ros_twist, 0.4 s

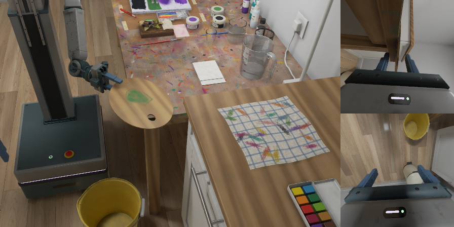R 710 -63 906, -4 7 -100, 3 100 7, 110. L 307 331 762, 69 72 0, 0 0 100, 44. Camera 1356 294 1641, -69 16 -70, 21 98 2

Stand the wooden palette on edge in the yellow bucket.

right_twist: {linear: {x: 0.000, y: 0.000, z: 0.000}, angular: {x: 0.00, y: 0.00, z: 0.00}}
right_gripper: {position: 0.110}
left_twist: {linear: {x: -0.001, y: 0.000, z: 0.000}, angular: {x: 0.00, y: 0.00, z: 0.00}}
left_gripper: {position: 0.004}
